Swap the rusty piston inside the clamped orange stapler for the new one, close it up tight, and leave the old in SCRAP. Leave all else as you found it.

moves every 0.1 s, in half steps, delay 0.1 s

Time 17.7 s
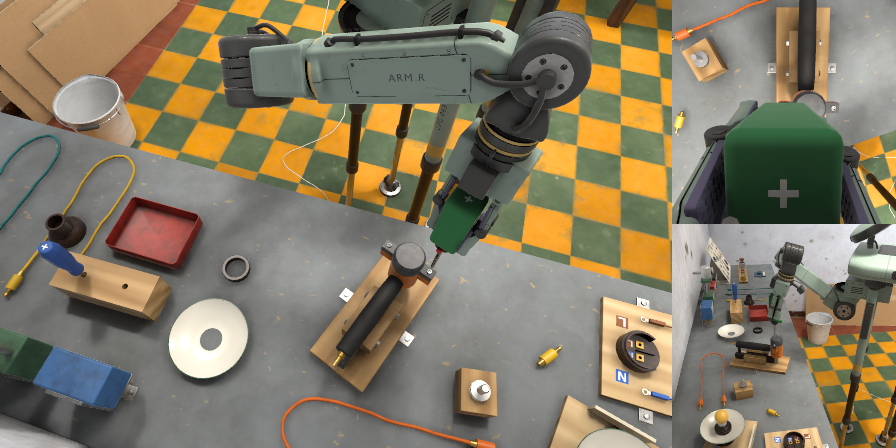C563 R539627319485597479420500561041e472603366

R501506503
R501516503
R500520500
R500520500
R500516500
R500514500
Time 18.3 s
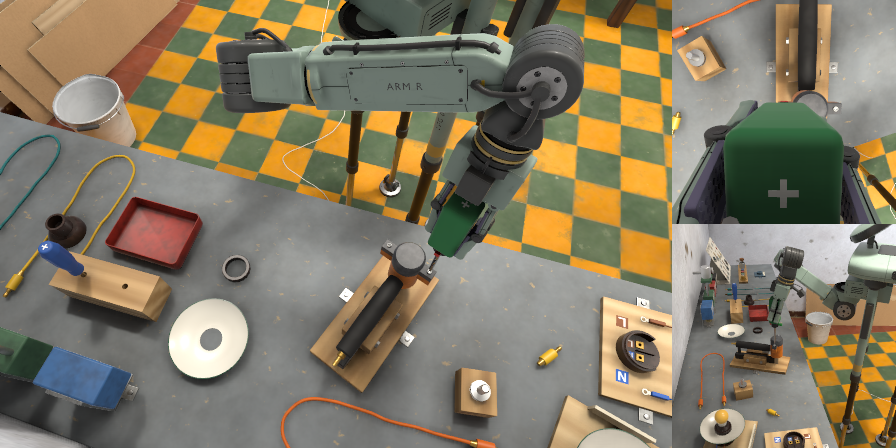C563 R539631319484597479420500561041e471604365

hold
hold
hold
hold
R500512500
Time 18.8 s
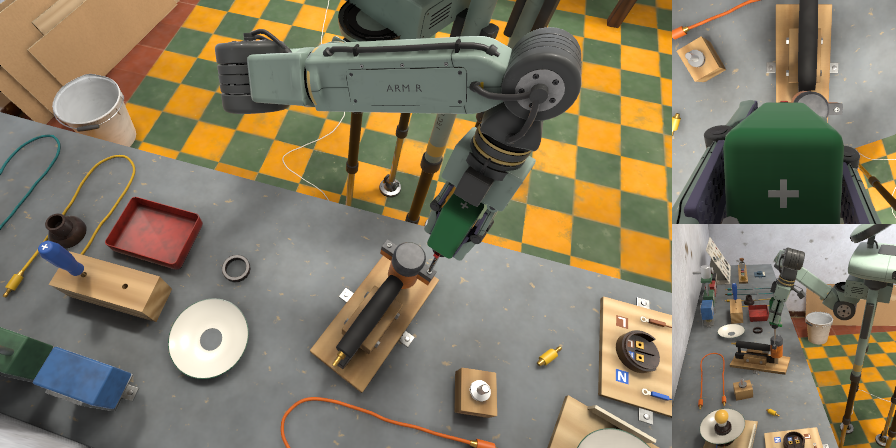C563 R539632319484596479421500561041e471605365

hold
hold
hold
hold
hold
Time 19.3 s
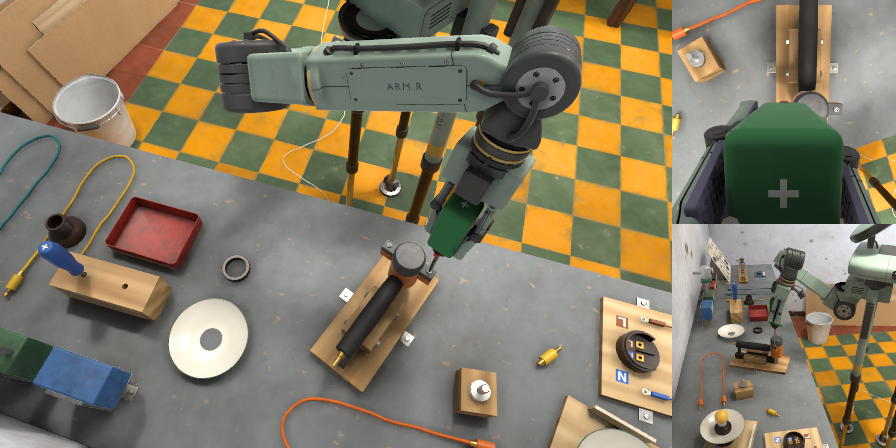C563 R539632319484596478421501561041e471604365

hold
hold
R499514497
hold
hold
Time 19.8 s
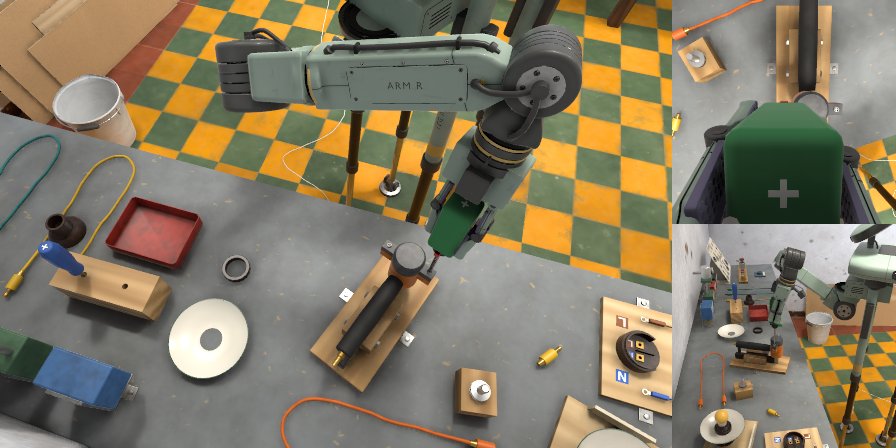C563 R539632319484596478421501561041e471604365

hold
hold
R499514497
hold
R498514499
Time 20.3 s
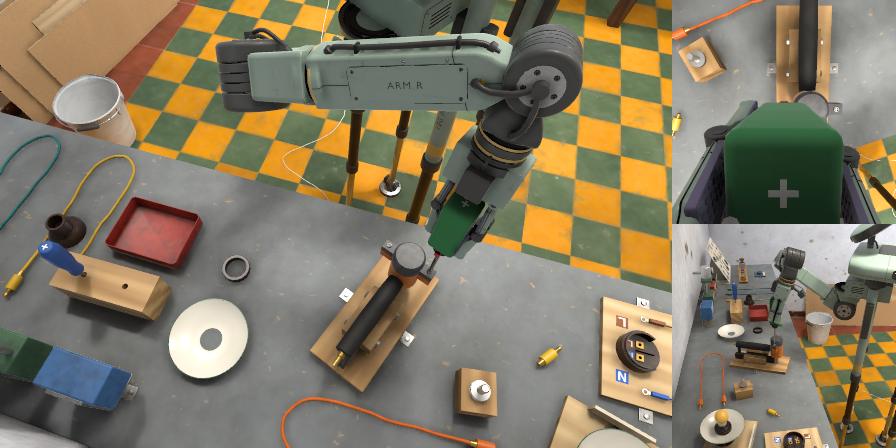C563 R539631319484596478421501561041e471604365

hold
R499512497
R499512497
hold
hold
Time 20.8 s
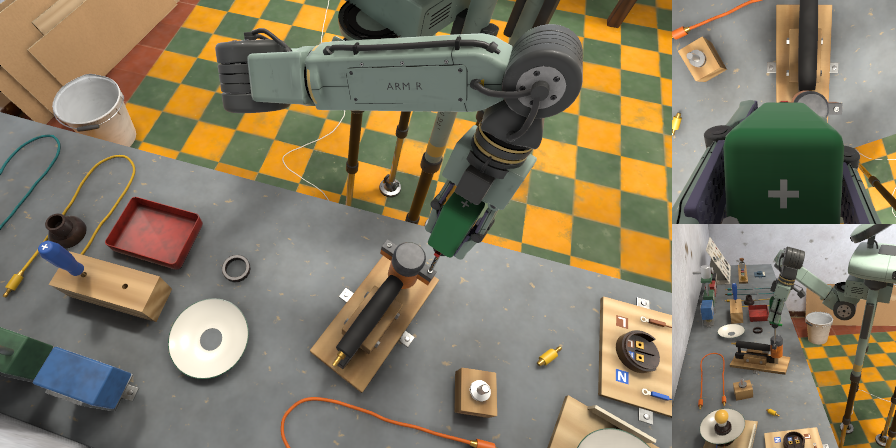C563 R539631319484596479421501561041e471604365

R498508499
R498502499
hold
R500502500500500500500
hold
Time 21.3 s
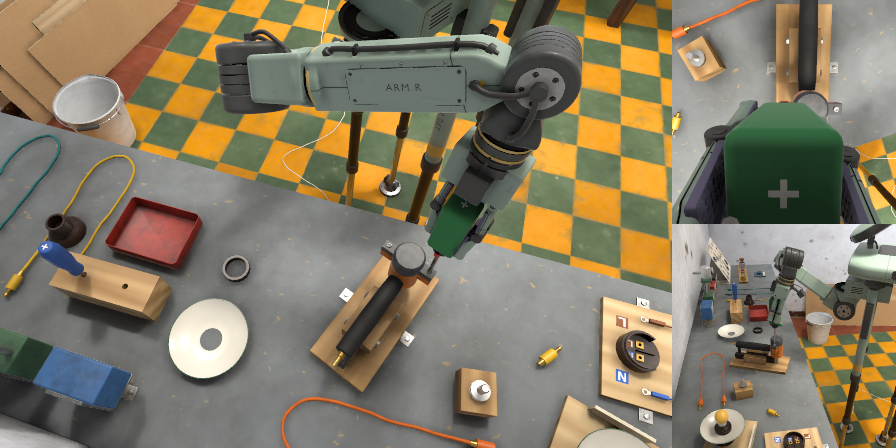C563 R539631319485597479421500561041e471605365

hold
hold
hold
hold
R500500500
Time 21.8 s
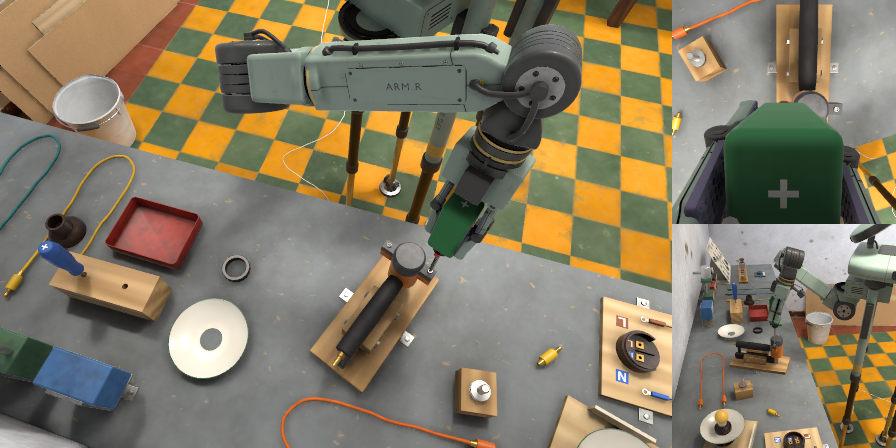C563 R539631319485596479421501561041e471604365

R500496500
R500488500
R500478500
R499470502498500499500
R490466508488500497500
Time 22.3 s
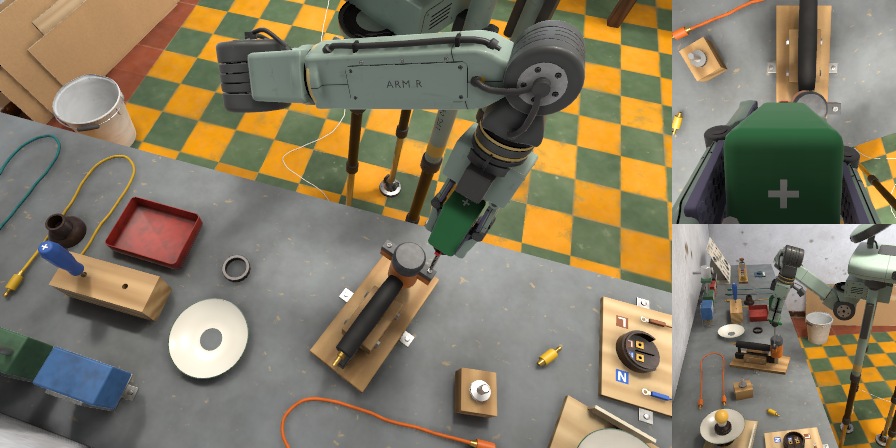C563 R539629319485597479421501561041e471604365

R475466518477500495500
R453474535478500498500
R436486548488500500500e437508553
R439504547508500502500
R450516540523500505500
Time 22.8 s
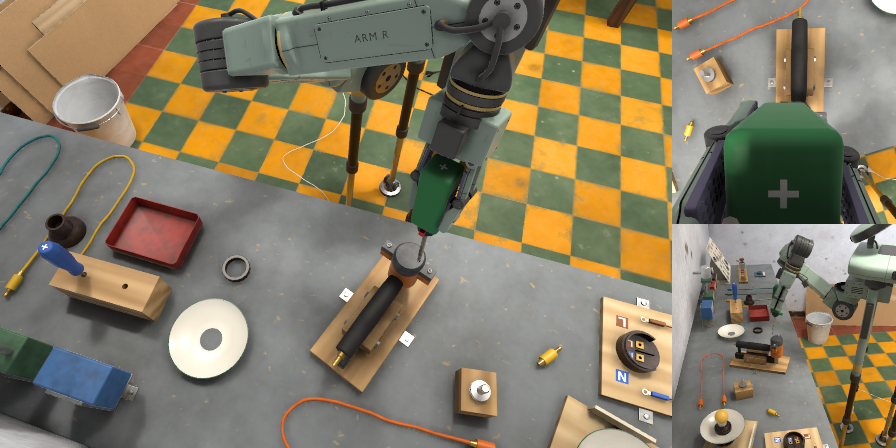C563 R530622326487593465420511560041e461604375

R469522523523502505500
R488522509515502502500
R498512503509500501500
R501504503
hold
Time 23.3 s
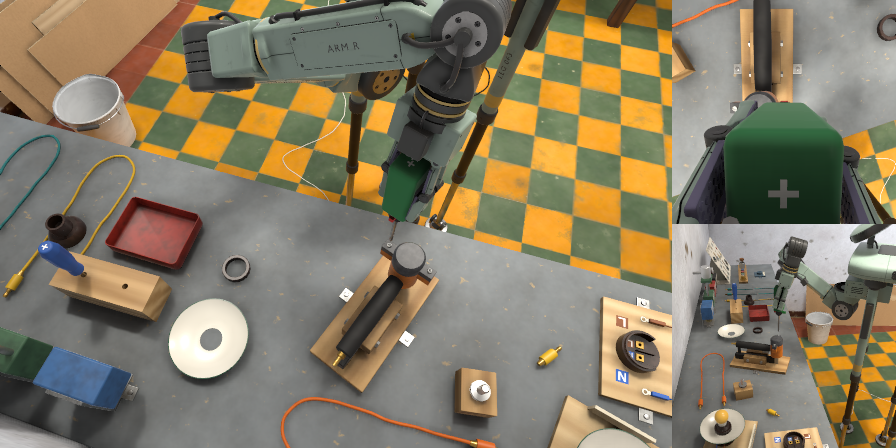C563 R523627332485597479421500561041e457607376

hold
R501506498
R501516498
R501520498498500499500
R500520500
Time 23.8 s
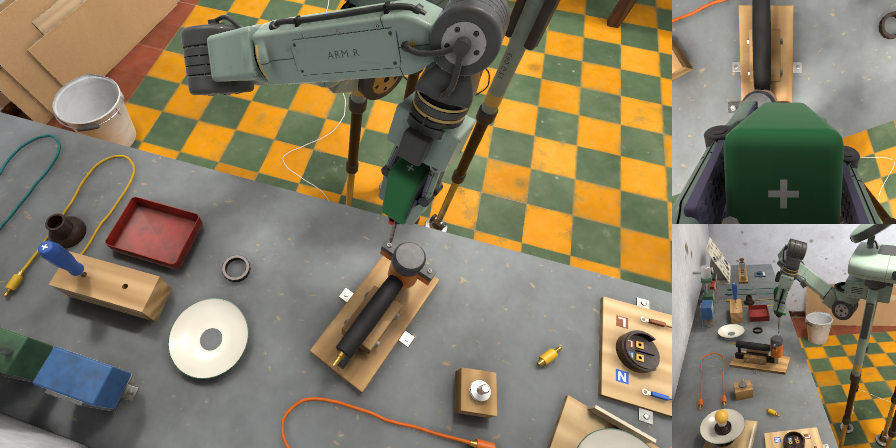C563 R523630331485597479421500561041e457608376

R499518502
R500514500
R501510498
hold
hold
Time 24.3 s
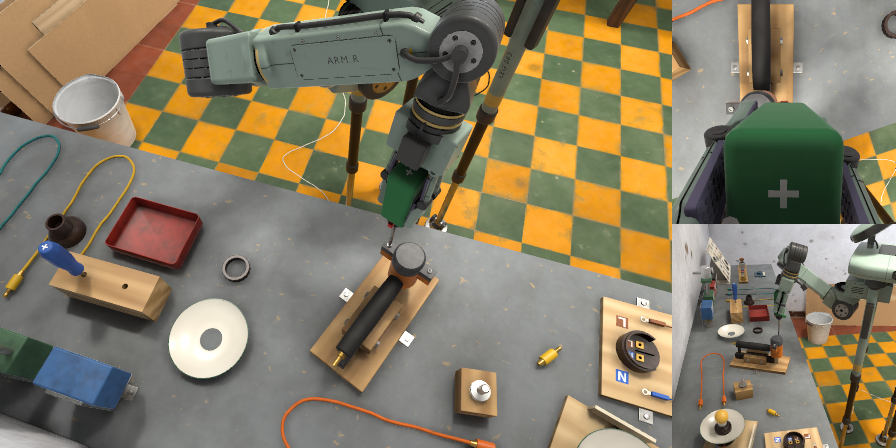C563 R523632332484596479421501561041e456609376

hold
R499512497
hold
hold
R499514497
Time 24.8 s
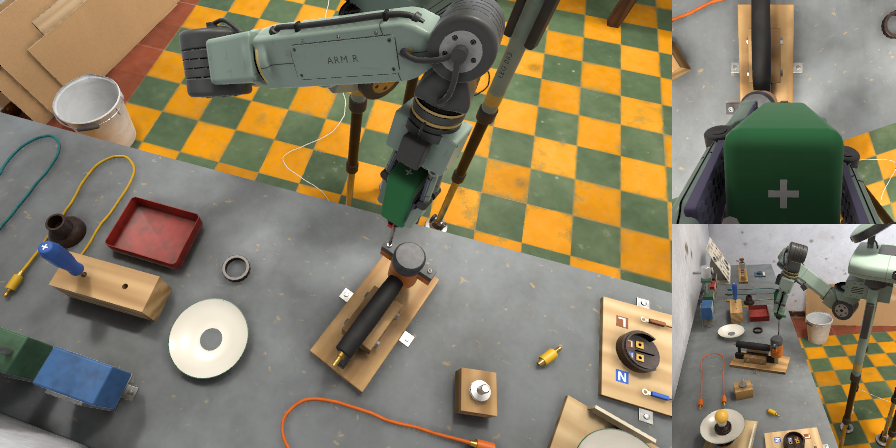C563 R523632332484596478421501561041e456609376

hold
hold
hold
hold
hold
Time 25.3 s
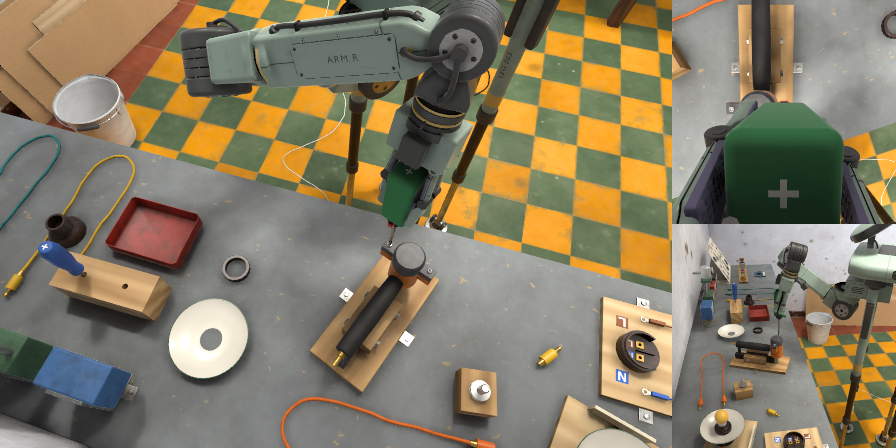C563 R523632332484596478421501561041e456609376

hold
R499516497
hold
R499516497
hold
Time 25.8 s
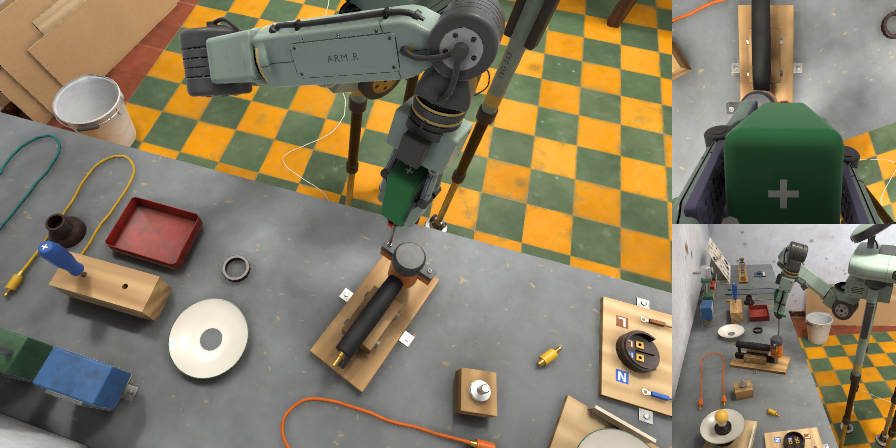C563 R523631332484596478421501561041e456609376

hold
hold
R499516497
R499514497
hold
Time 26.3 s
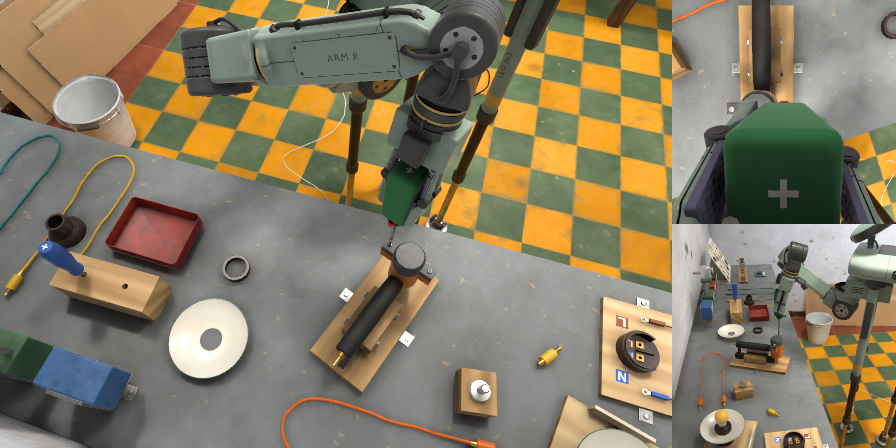C563 R523631332484596478421501561041e456609376

hold
hold
hold
hold
R499512497
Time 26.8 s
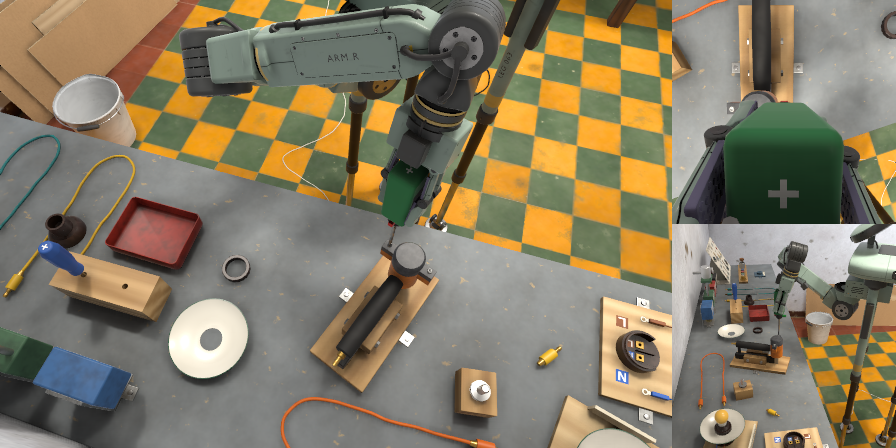C563 R523631332484596478421501561041e456609376

R499508497
R499502497
hold
hold
hold
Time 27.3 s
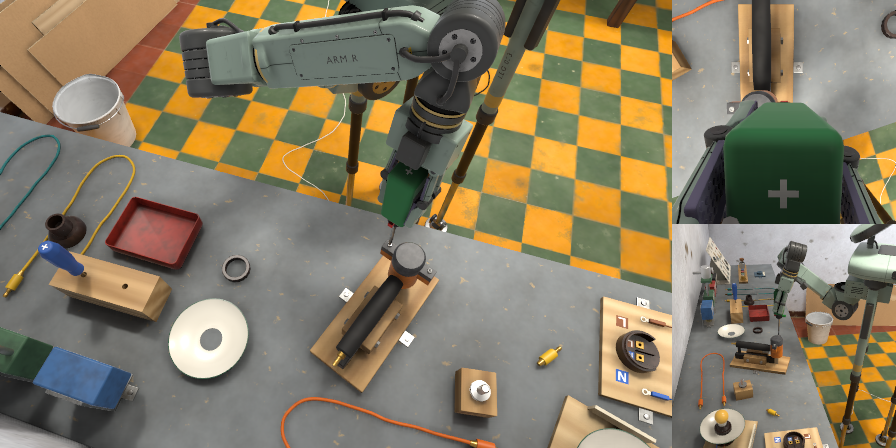C563 R523631332485597479421501561041e456609376

hold
hold
hold
hold
hold
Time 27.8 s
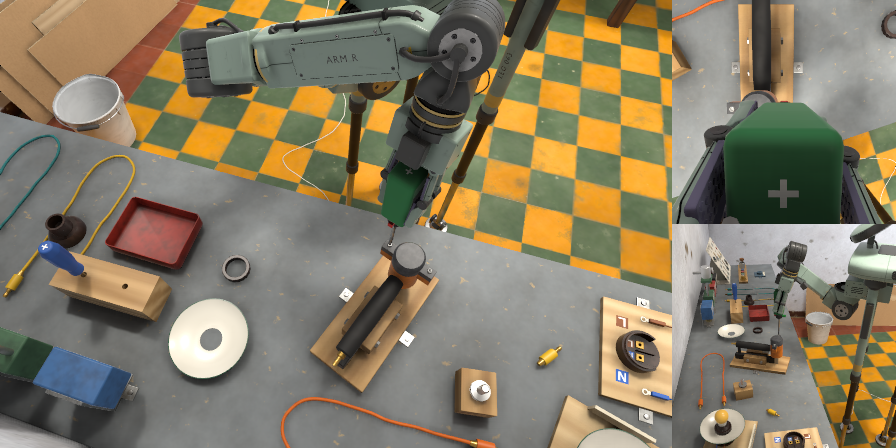C563 R523631332485597479421501561041e456609376

hold
hold
hold
hold
hold
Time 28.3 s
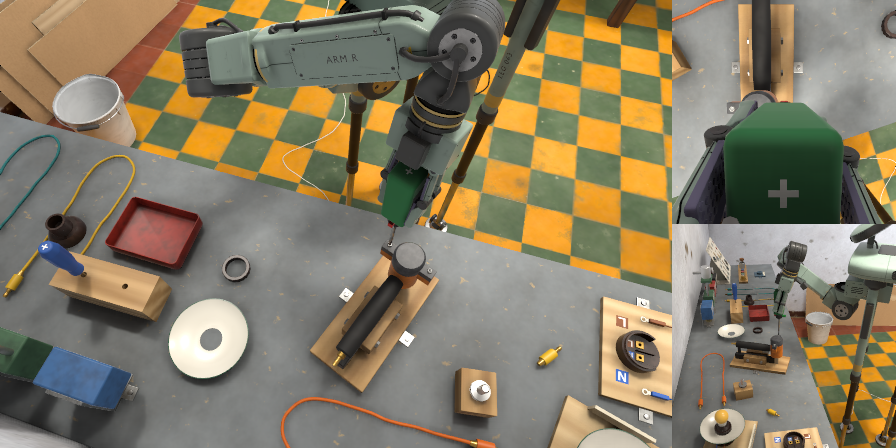C563 R523631332485597479421501561041e456609376

hold
hold
hold
hold
hold
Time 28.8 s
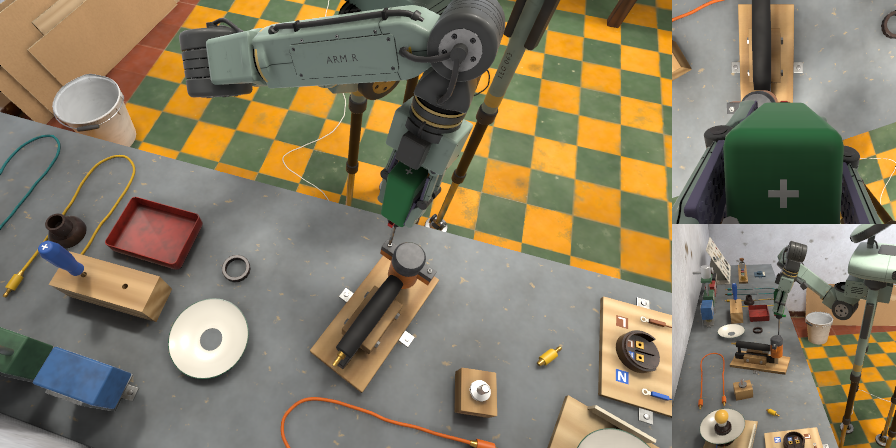C563 R523631332485597479421501561041e456609376

hold
hold
hold
hold
hold
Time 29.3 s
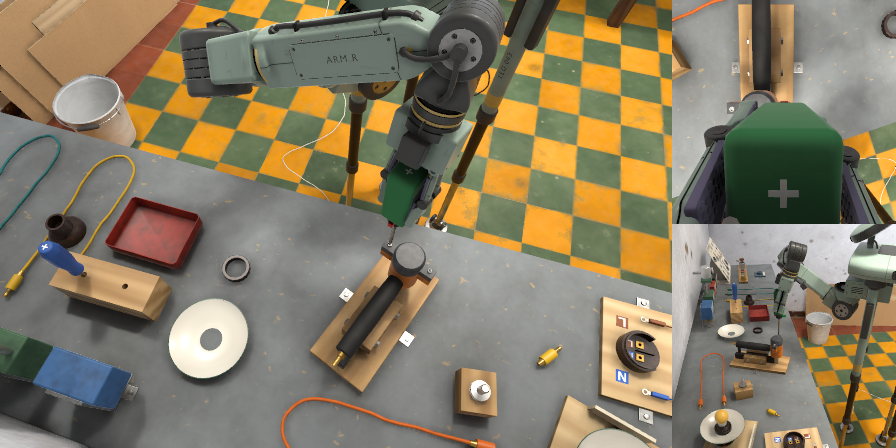C563 R523631332485597479421501561041e456609376

hold
hold
hold
hold
hold
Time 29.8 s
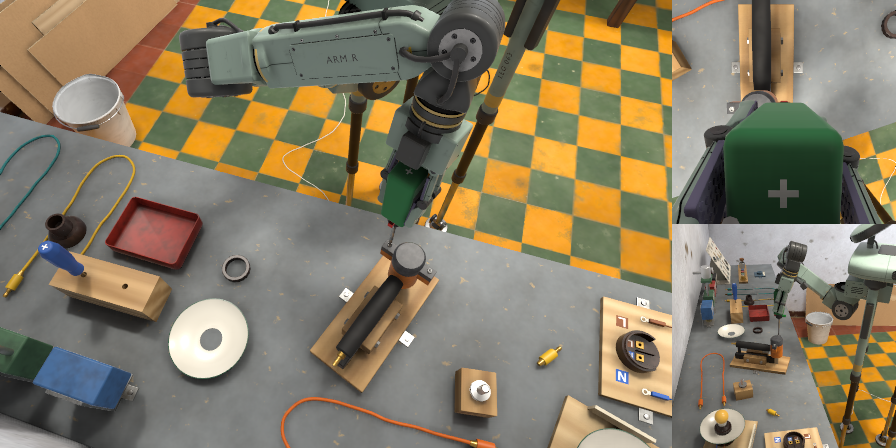C563 R523631332485597479421501561041e456609376

hold
hold
hold
hold
hold
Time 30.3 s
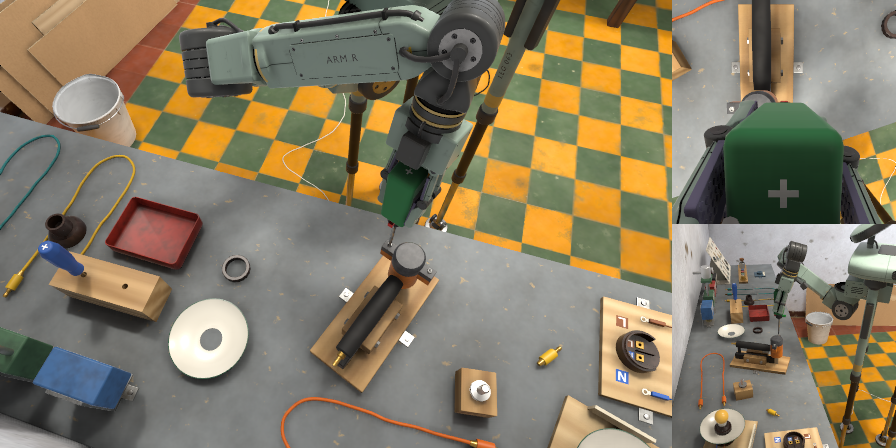C563 R523631332485597479421501561041e456609376

R500496500
R500490500
R500480500
R497470501e506482509
R485466498e501476522
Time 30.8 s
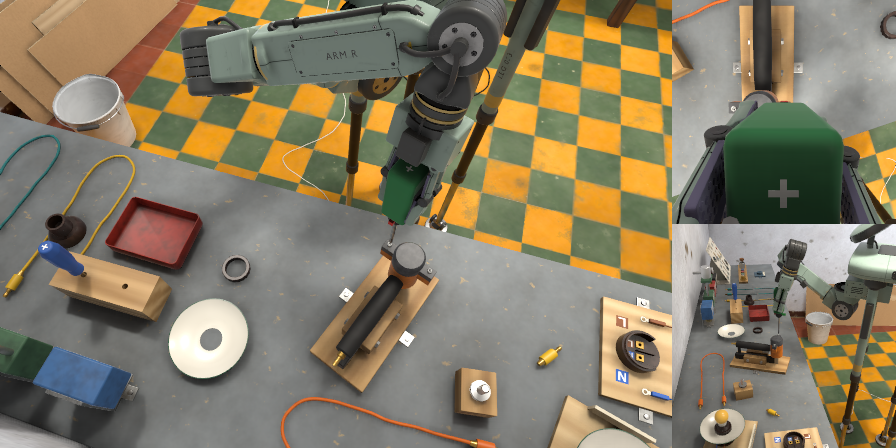C563 R523628331485597479421501561041e456607377

R464468497e489480533
R431480493500498500500e467500546
R399492490500494500500e450518556
R377500486500492500500e442532561
R370504487499488502500e445524574
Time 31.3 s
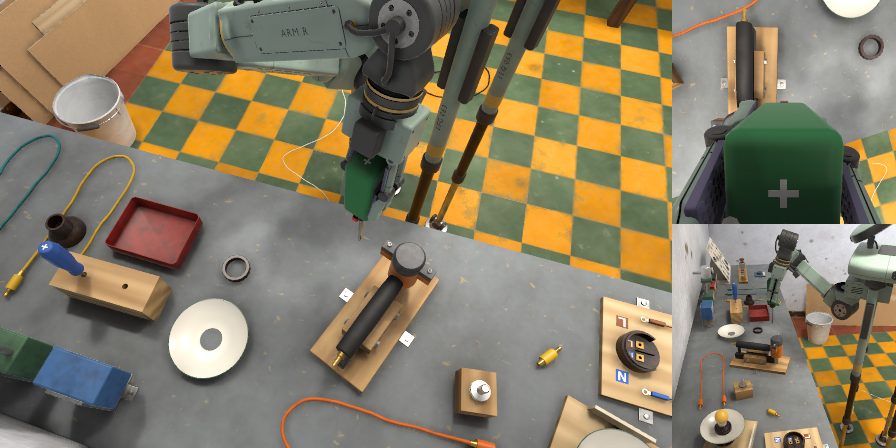C563 R505624330486597479419501558041e450607386

R370508487499486502500e454518580
R370506487499486502500e465508581
R370506487499488502500e472516565
R370506487499488502500e475524548
R371506485499486502500e484512546
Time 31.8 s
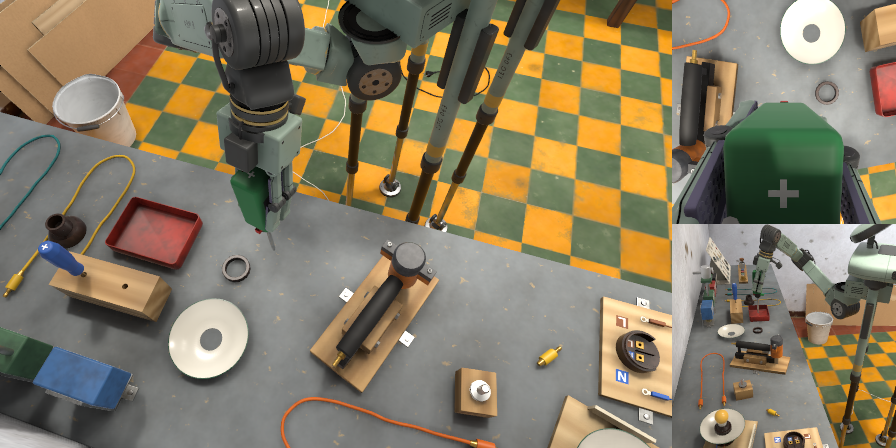C563 R470626326489597477412501548041e438613406

R371506485499486502500e489508538
R372506488499486502500e489518519
R368508486499486502500e488524504
R371512485499488502500e490520497
R373518486499488502500e494518491
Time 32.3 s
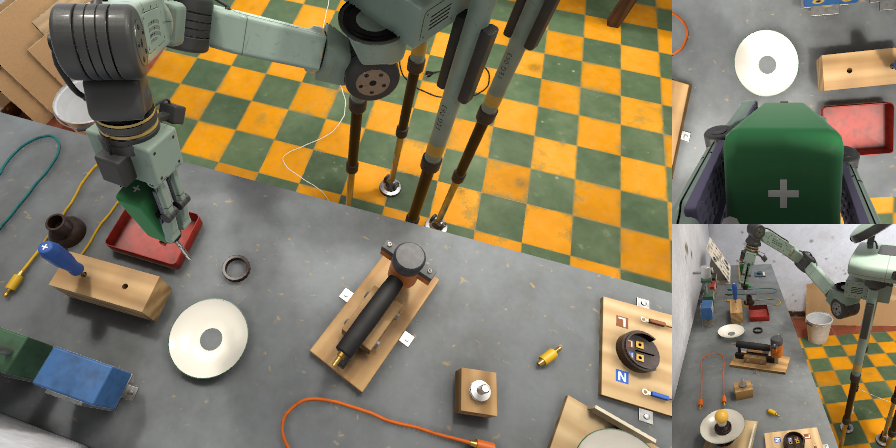C563 R434628323492597475407501536041e434618413

R376530485499488502500e495520485
R384542483499490502500e495522481
R410556487501492503500
R437562492
R469550493499498502500
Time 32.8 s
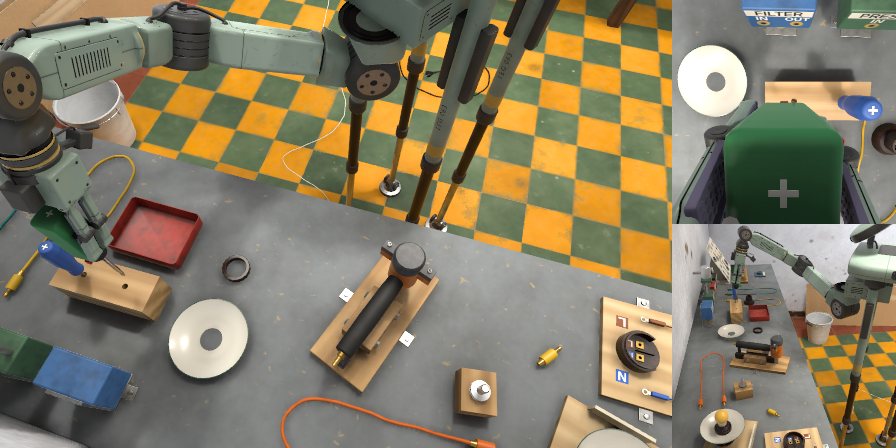C563 R404641320494597475404501527041e432627410

R489534495
R501516498
hold
hold
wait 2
R500502500
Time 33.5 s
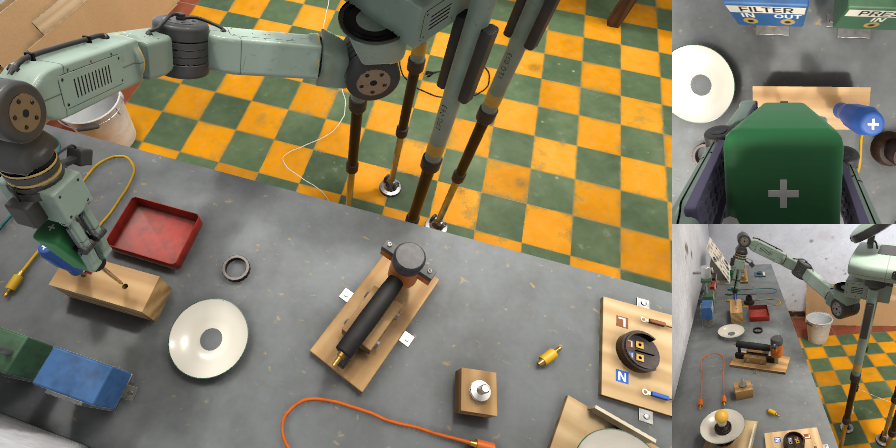C563 R402646319494597475404501527041e431630410

R500508500499500502500
R499514502
R500518500
R502528501e495512509
R502540501e493520512
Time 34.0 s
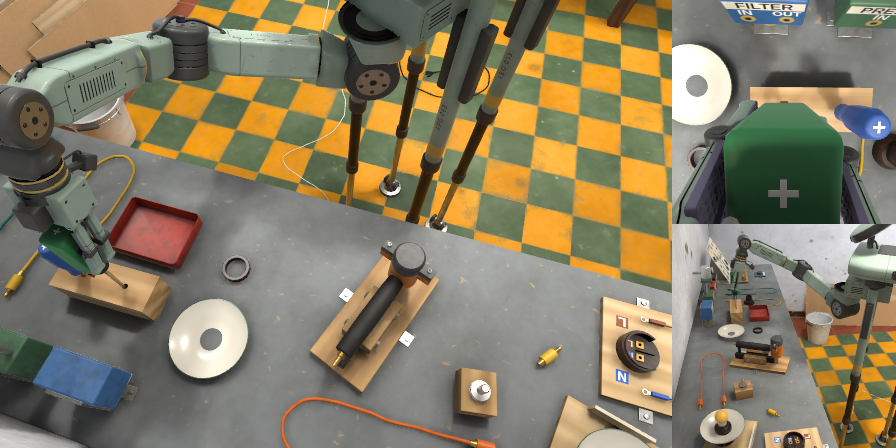C563 R402650319493596474404500527041e430632412

R500550500e492528514
R500552500e492528509
R500546500e494526510
R500536500e495520504
R500518500e497510501
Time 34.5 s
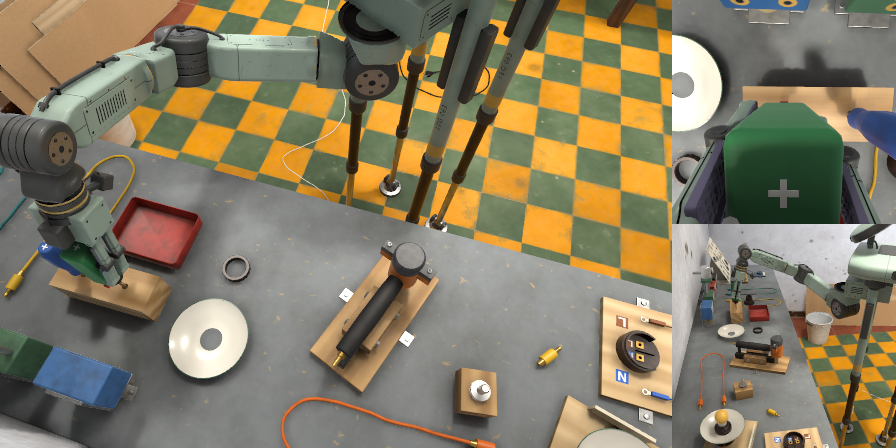C563 R402663319493596475404500527041e428639415

R502504501500500500500e499502502
hold
hold
R500500500500500500523
hold
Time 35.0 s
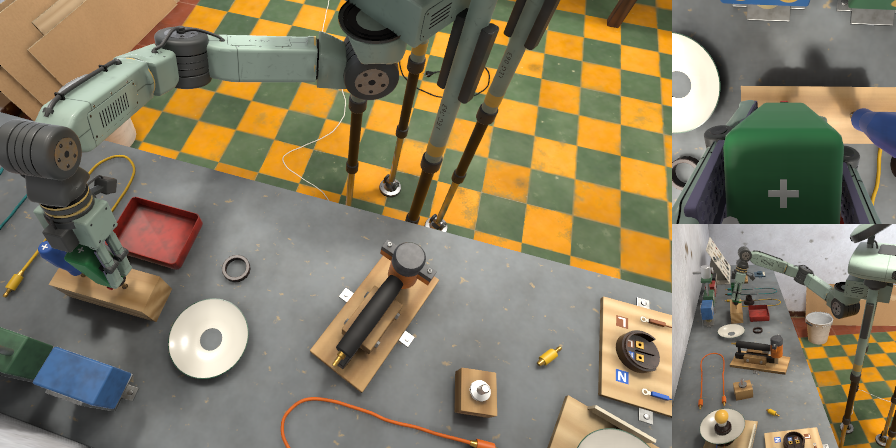C563 R402665319493597475404500527041e428640415

hold
hold
hold
hold
hold
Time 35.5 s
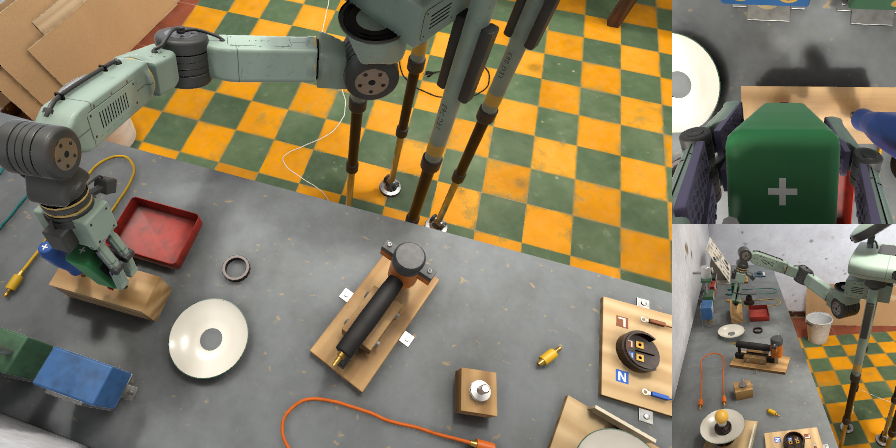C563 R402665319493597475404500527065e428640415

hold
R501494510
R505488522
R507482530
R510478534
R509478536
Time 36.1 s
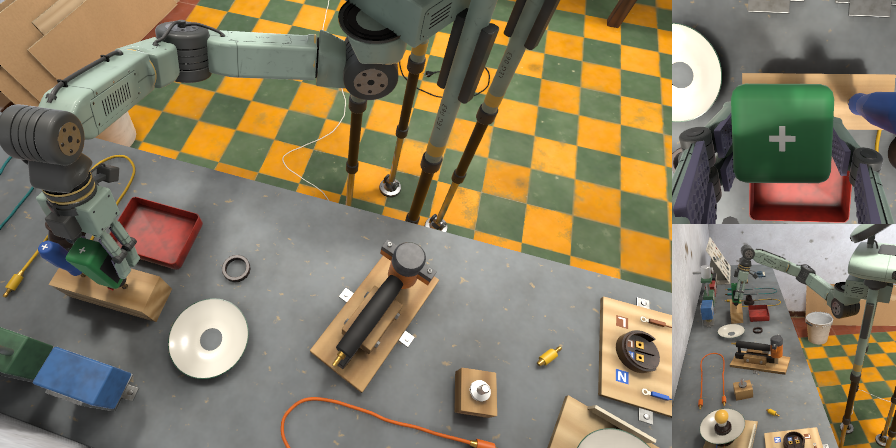C563 R403662324493596475404500527065e427640419

R513478536500500500540
R529474541501500498540e502488536
R552474541503502499540e506466544
R586478531504504500540e510454541
R619488516505508499540e508464521
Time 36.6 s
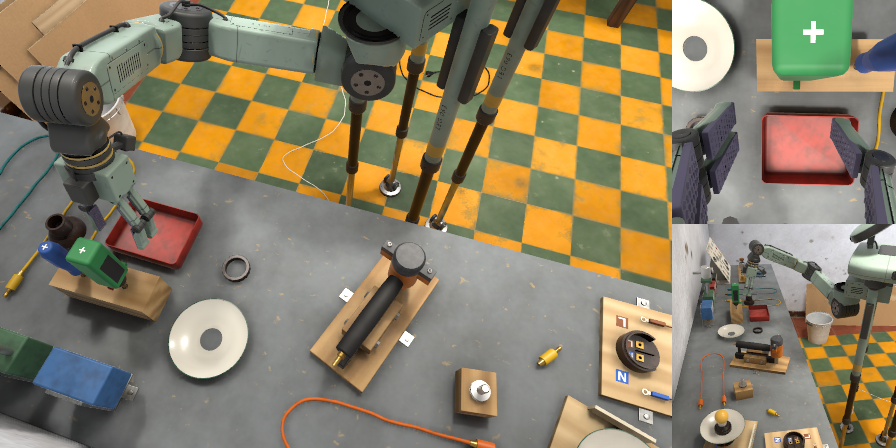C563 R412656334492597475404500528080e428636429

R631500500508510495500e506474494
R636506492510512495500e506472471
R641506487510514495500e507470458
R639506486510514495500e509468447
R640508485509514494500e514464438
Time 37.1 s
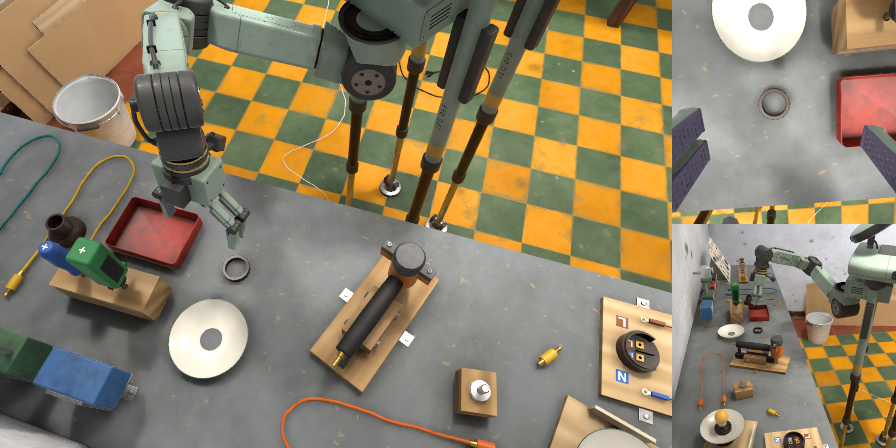C563 R448656334492598483408499538116e430627427

R636508484509514494500
R639508486509514494500
R637506487509514494500e525478412
R640506485509514494500
R640506485509514494500
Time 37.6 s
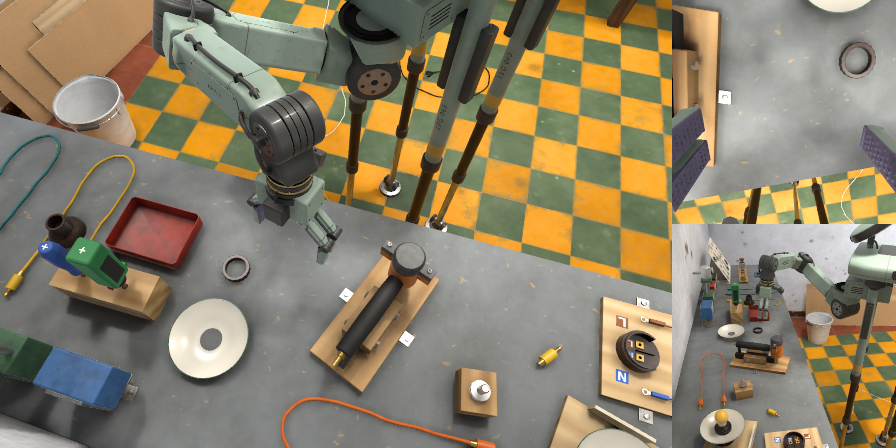C563 R489658329495600493414499552116e437617402

R635506486509514494500
R633506485507512492500e550494402
R629510485504510493500e550520395
R618514487503508495500e552518407
R584524493502504497500
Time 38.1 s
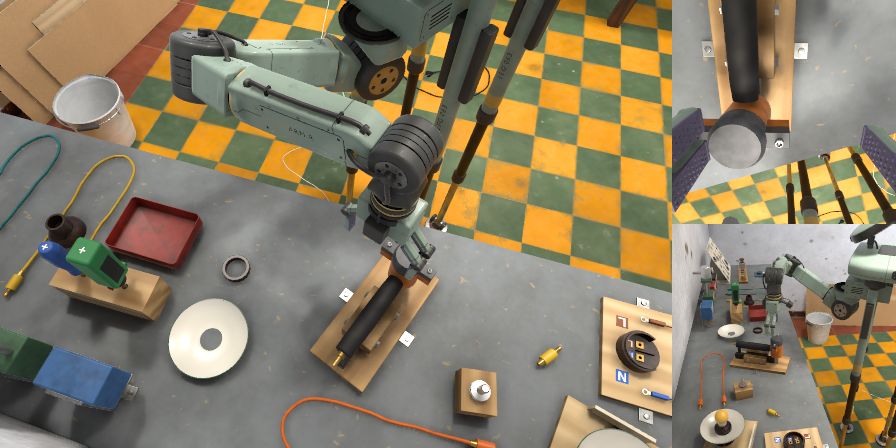C563 R521660326498600499420499560116e448615381

R553534494
R524538496
R507536497
R500528500
R498518499
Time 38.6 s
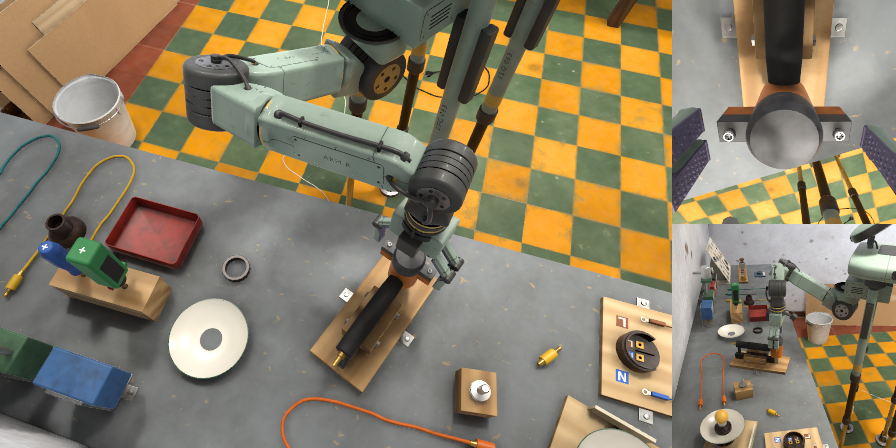C563 R531669325499600500421499561116e454618371

R498508499
hold
hold
R500500500500500500460
R500500500500500500460
R500500500500500500460
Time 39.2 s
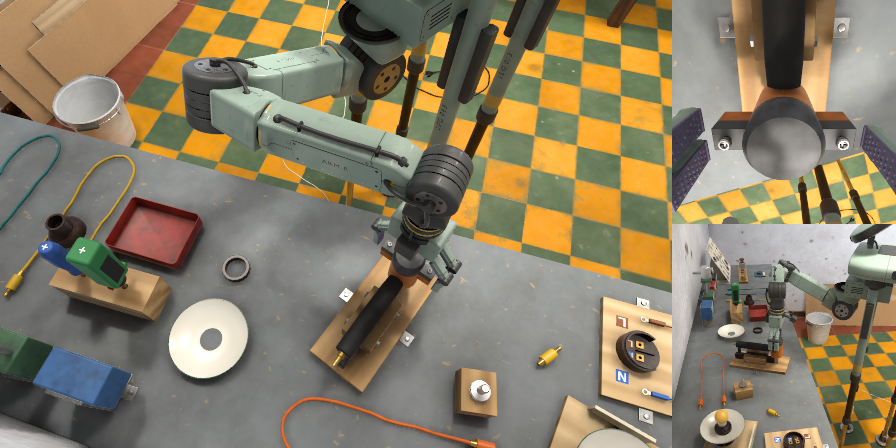C563 R531670325499600500421500561116e454619371

R500500500500500500460
R500500500500500500460
R500500500500500500490
R500500500500500500490
R500500500500500500490
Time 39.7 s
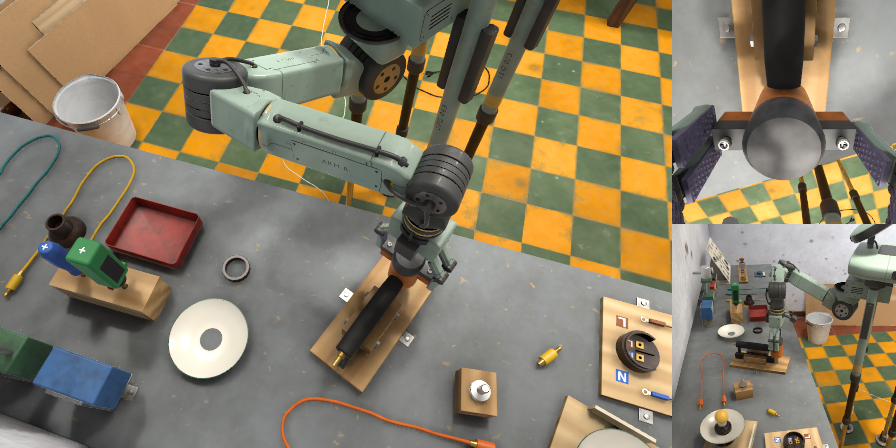C563 R531670325500600500421500561102e454619371

hold
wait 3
R500488500
R502476501
R501462503
R497452501e506476509
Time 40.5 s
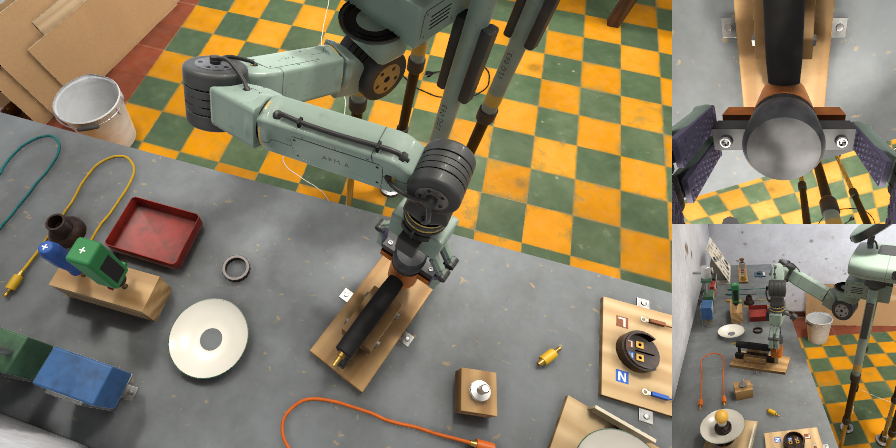C563 R531667325500600500421500561102e454618371

R485458505e497480517
R469474516e482492526
R445496530e458510547
R422514539e442524565
R409526545e435534575
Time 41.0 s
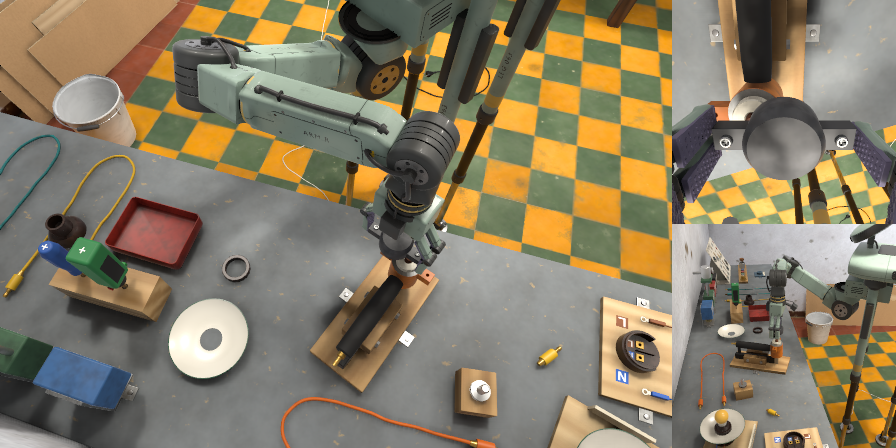C563 R522661330500600499421500561102e450616378

R408532547503500499500e438542579
R415544544e445546579
R422558539e454550575
R435576533e462552566
R449588525
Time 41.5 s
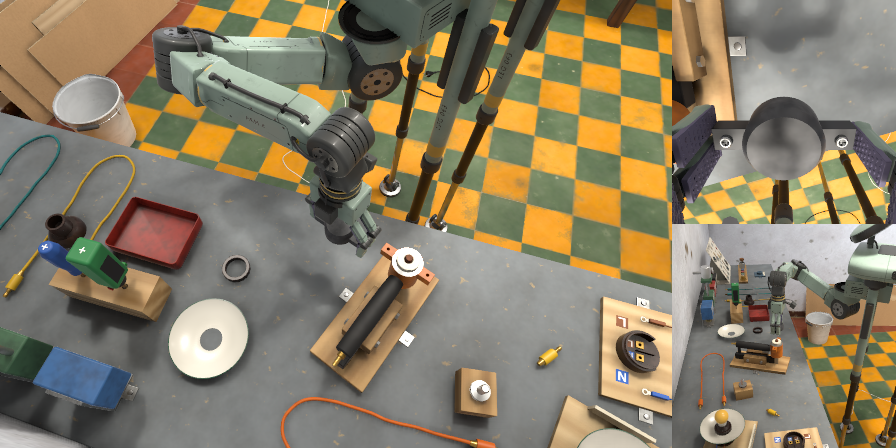C563 R499673341501600500421500561102e434628399

R466594517
R479594511
R490578505
R496558502
R499538502
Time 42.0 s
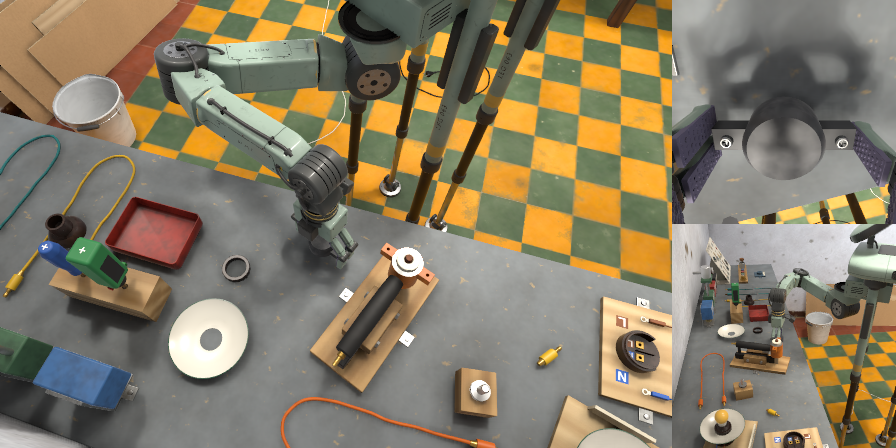C563 R492697345500600500421500561102e428644408

R500522500
R500512500
R500510500
hold
hold
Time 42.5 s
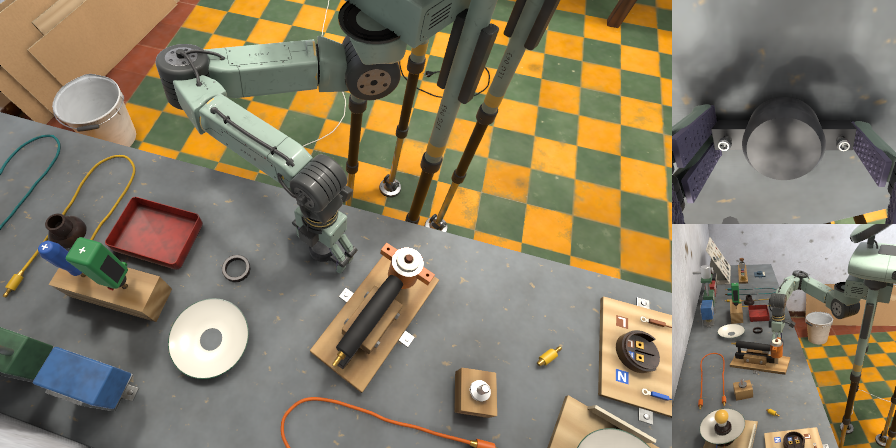C563 R492701345500600500421500561102e428646408

hold
hold
R500500500500500500515
hold
hold
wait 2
